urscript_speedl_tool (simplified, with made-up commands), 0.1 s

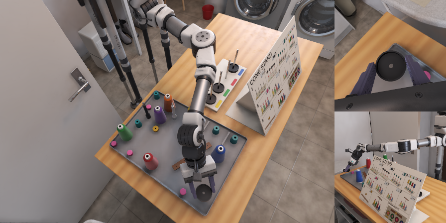R 49 739 99, 17 76 -62, -96 0 -27, 57. Base. Camera 820, -9 86 50, 99 11 0

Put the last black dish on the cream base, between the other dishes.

speedl(in_tool([-0.025, -0.104, -0.211, 0.09, 0.02, -0.10]), a=5)
rq_move(147)
set_base([0.000, 0.000, 0.00])
